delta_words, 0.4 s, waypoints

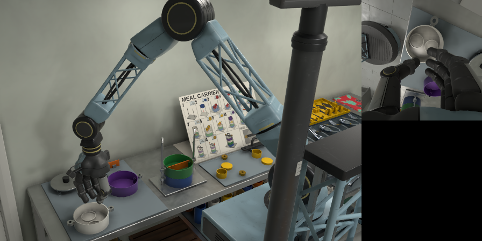R -267 858 1122, 1 100 0, -76 1 65, 14, tips 0 -16 176, 30 21 178, 0 21 178, -30 21 178. Base. Camera 972, 1 45 89, 100 -2 0

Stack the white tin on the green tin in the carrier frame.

R left 20 down 15 near 13 tipaway 0 open 1t500500500i500500500m500500500r500500500 B500500500
